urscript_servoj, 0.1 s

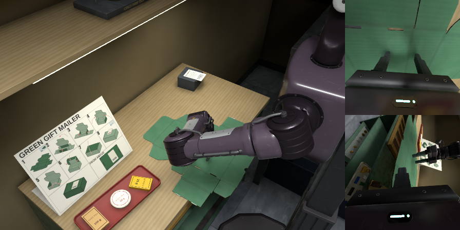R joints -18 65 -81 93 48 35 -54, 166 -204 35, 61 72 -33, 23 23 94, 0. L joints 64 16 -108 86 -49 -26 59, 397 -27 21, 12 -18 -98, 99 -6 14, 60. Torso joints 874. Base. Camera 64 793 1076, 37 -63 -68, -87 -50 -1
servoj([-0.3128, 1.1329, -1.4206, 1.6236, 0.8405, 0.6118, -0.9467]) # right
rq_move(255) # right
servoj([1.1089, 0.2748, -1.8824, 1.5058, -0.8568, -0.4542, 1.0314]) # left
rq_move(115) # left
set_torso([0.874])
set_base([0.000, 0.000, 0.0000])

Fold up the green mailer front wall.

servoj([-0.2957, 0.9703, -1.4029, 1.3604, 0.8637, 0.8996, -0.9087]) # right
servoj([1.1043, 0.2740, -1.8873, 1.5006, -0.8450, -0.4585, 1.0253]) # left
set_base([0.000, 0.000, 0.0001])
